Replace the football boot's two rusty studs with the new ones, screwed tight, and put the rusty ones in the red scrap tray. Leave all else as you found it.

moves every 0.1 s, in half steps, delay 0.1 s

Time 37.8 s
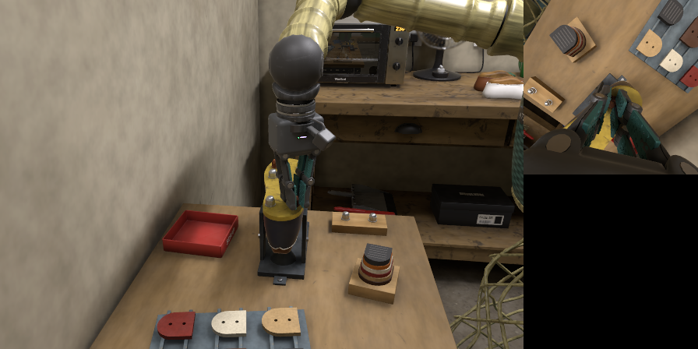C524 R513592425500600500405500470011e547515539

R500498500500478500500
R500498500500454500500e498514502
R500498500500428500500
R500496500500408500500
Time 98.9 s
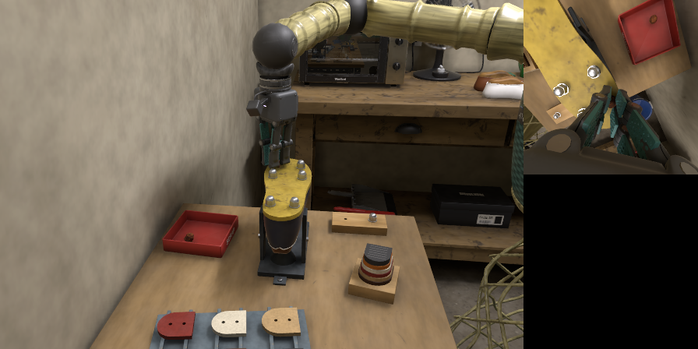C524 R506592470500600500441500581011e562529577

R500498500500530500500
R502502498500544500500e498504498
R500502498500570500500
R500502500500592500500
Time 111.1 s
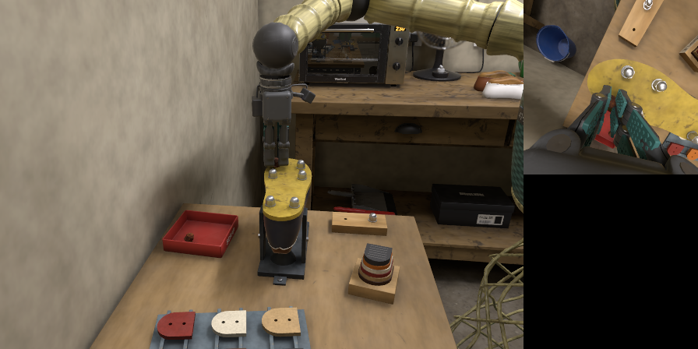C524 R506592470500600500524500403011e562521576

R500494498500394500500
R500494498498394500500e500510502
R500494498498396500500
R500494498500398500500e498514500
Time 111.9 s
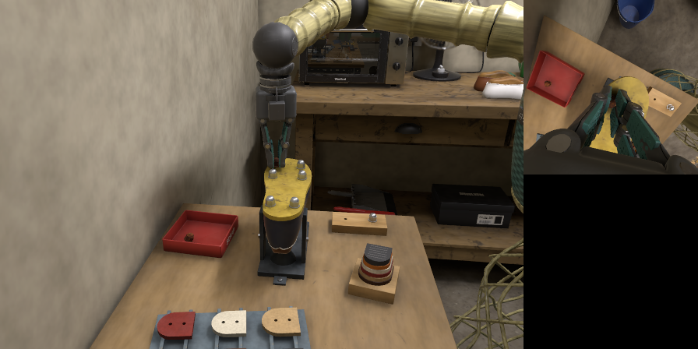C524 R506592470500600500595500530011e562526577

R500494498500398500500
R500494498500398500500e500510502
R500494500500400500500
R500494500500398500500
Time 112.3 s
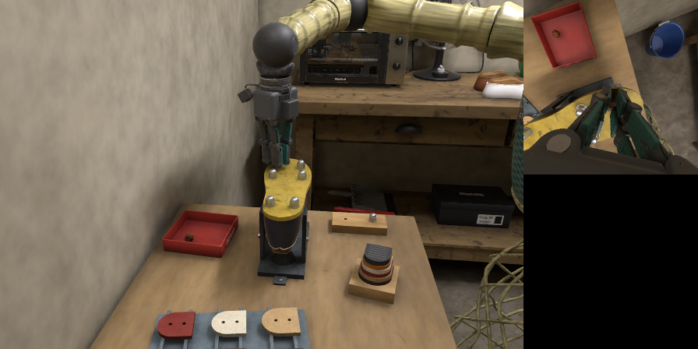C524 R506592470500600500549500587011e562528577

R500494500500396500500e498508498
R500494500500394500500
R500494500500396500500
R500494500500408500500
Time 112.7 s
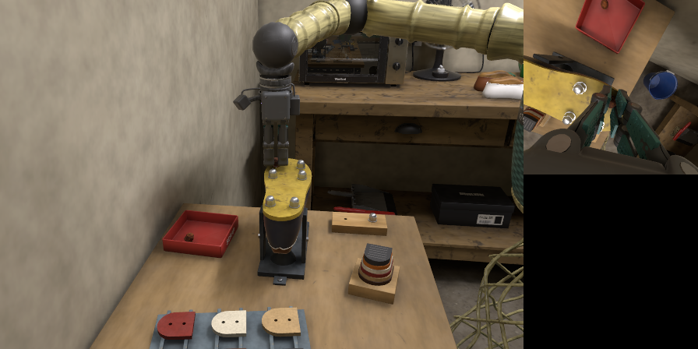C524 R506592470500600500474500596011e562529577

R500494500500426500500e498504498
R500494500500454500500
hold
hold
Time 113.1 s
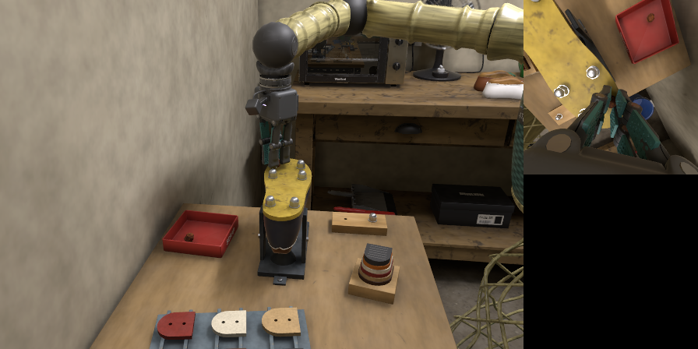C524 R506592470500600500441500581011e562530577

R500496500500508500513
R500498500500518500500
R500498500500530500500
R502502498500544500500
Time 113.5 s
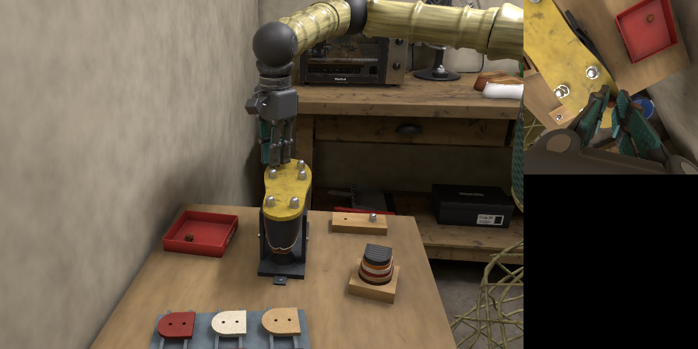C524 R506591470500600500452500588024e562530577

R500502498500570500500e500500500
R500500500500592500500
R500500500500602500500e498496496
R502500498500606500500
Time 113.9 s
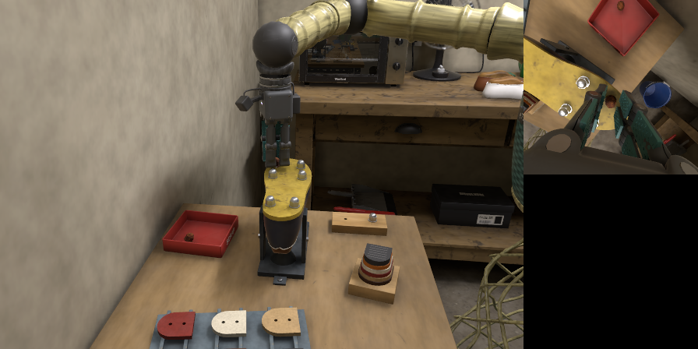C524 R506592470500600500502500600024e562529577

R502500498500606498500e500498500
R500498500500604500500
R500500500500600500500
R500500498500600500500
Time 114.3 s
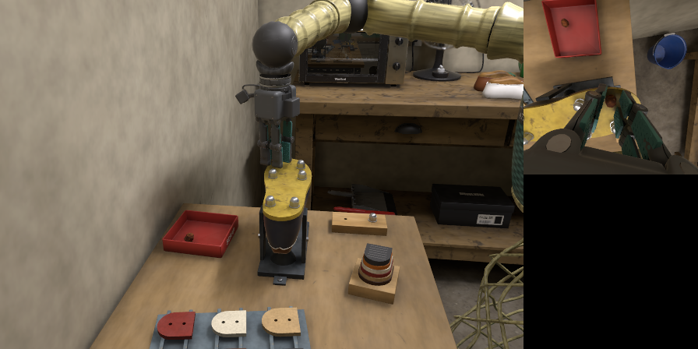C524 R506592470500600500572500570024e562527577

R500498498500600500500e498494496
R500500500500602500500
R500500500500600500500
R500498500500600500500e500490498
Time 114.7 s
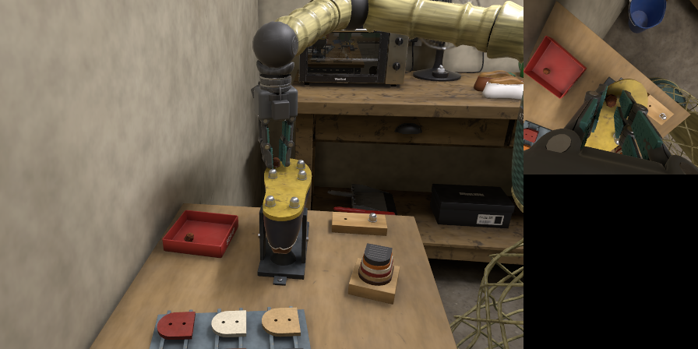C524 R506592470500600500600500493024e562525577

R500498498500602500500
R500500500500600500500e500492498
R500500500500600500500
R502500500500602500500e500492498
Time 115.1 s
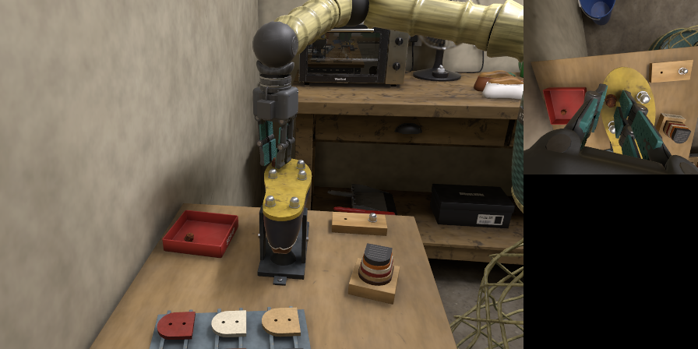C524 R506592470500600500568500427024e562523576

R502498498500604500500
R500500498500606500500
R500500500500604500500e499488494
R500500500502606500500
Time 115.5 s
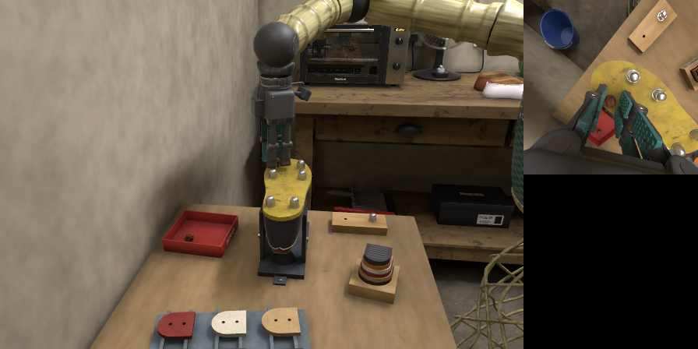C524 R506592470500600500497500400024e563520576

R500498500500604500500e500492498
R500498500500604500500
R500500500500606500500
R500500500500606500500e502484498
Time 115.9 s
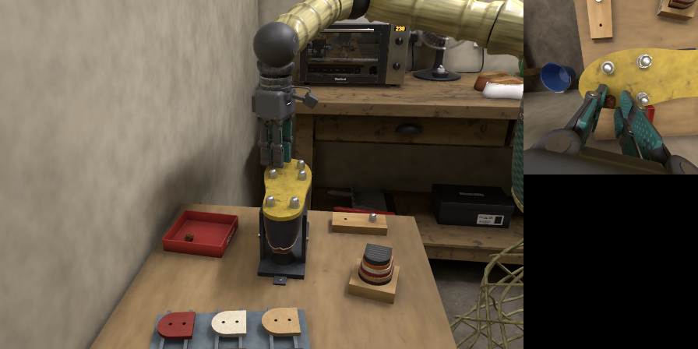C524 R506592470500600500427500432024e563517575

R500498498500598500500
R500498500500582500500
R500500500500560500500e500494498
R500500500500530500500
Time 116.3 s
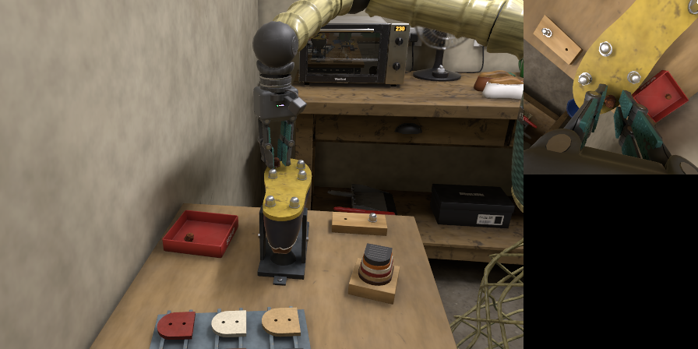C524 R506592470500600500401500486024e563514575

R500500500
hold
hold
R500500498500500500476
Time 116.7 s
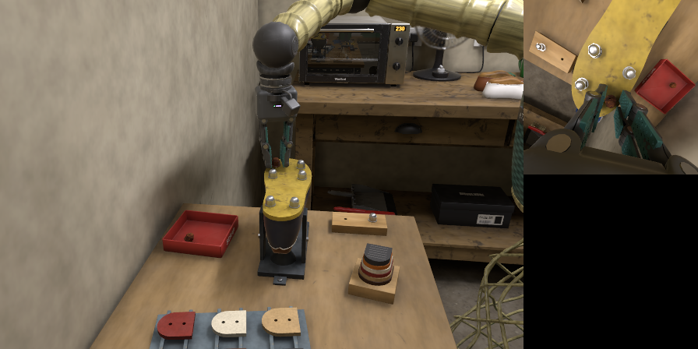C524 R506592470500600500401500489024e563514575

hold
hold
hold
R500498500500490500500
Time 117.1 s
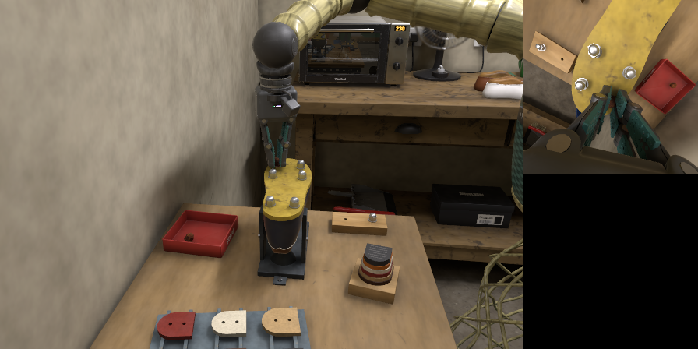C524 R506592470500600500401500489011e563514575

R500498500500466500500
R500498498500440500500
R500496498500416500500e498514502
R500496498500402500500
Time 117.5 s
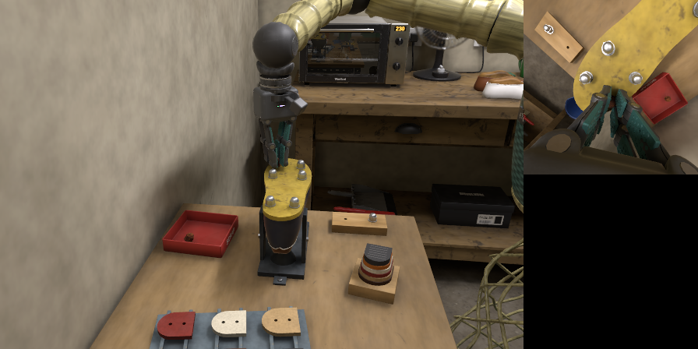C524 R506592470500600500413500450011e563516575

R500496498500398500500
R500494498500398500500e500514504
R500494498500398500500
R500494498500396500500
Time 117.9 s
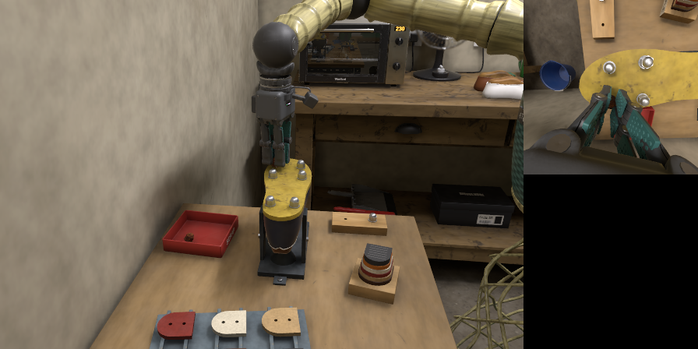C524 R506592470500600500471500404011e563519576

R500494498500396500500e500514504
R500494498500396500500
R500494500498396500500
R500494498498398500500e500510502
